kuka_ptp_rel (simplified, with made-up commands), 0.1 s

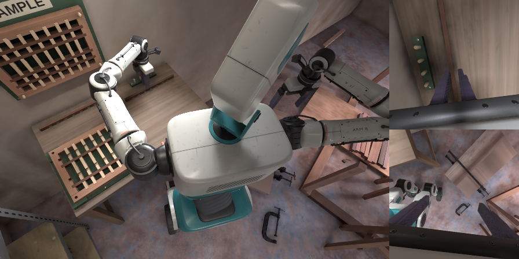R joints 46 117 -21 138 -57 94 -146, 225 -370 1038, 0 0 -100, 0 -100 0, 128. L joints 92 22 -104 55 99 -81 -33, 604 196 859, -1 0 -100, -91 -42 1, 21. Torso joints 337. Base. Camera -162 194 1729, 45 -19 -87, -24 -97 9

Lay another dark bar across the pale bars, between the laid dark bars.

R: PTP_REL {A1 0.17, A2 0.06, A3 -0.61, A4 0.12, A5 -0.30, A6 -0.30, A7 -0.15}
L: PTP_REL {A1 0.11, A2 -0.69, A3 -1.71, A4 -0.82, A5 1.28, A6 1.09, A7 -0.36}
SET_torso({t1 1.6})
